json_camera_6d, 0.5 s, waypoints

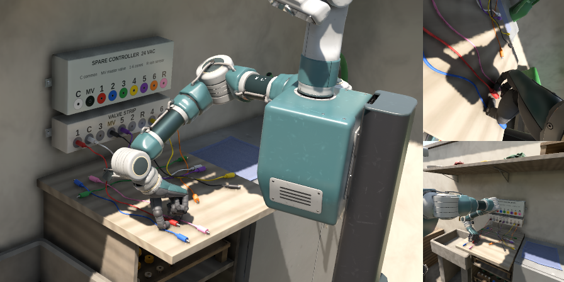R -96 213 1737, 23 96 17, 56 -27 79, 10, tips 18 30 106, 19 65 107, 6 45 63, -10 43 56, -22 42 51. Base. Camera 864, 9 -92 -38
{"arm": {"position": [-0.096, 0.213, 1.737], "rotation": [-0.800, 0.086, 0.594, 0.556, -0.269, 0.787], "gripper": 0.010, "thumb": [0.018, 0.030, 0.106], "index": [0.019, 0.065, 0.107], "middle": [0.006, 0.045, 0.063], "ring": [-0.010, 0.043, 0.056], "little": [-0.022, 0.042, 0.051]}, "base": [0.000, 0.000, 0.000]}

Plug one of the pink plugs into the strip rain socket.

{"arm": {"position": [-0.093, 0.191, 1.728], "rotation": [-0.801, 0.084, 0.593, 0.555, -0.267, 0.788], "gripper": 0.010, "thumb": [0.018, 0.030, 0.106], "index": [0.019, 0.065, 0.108], "middle": [0.006, 0.043, 0.071], "ring": [-0.010, 0.041, 0.061], "little": [-0.021, 0.040, 0.056]}, "base": [0.001, 0.000, 0.001]}
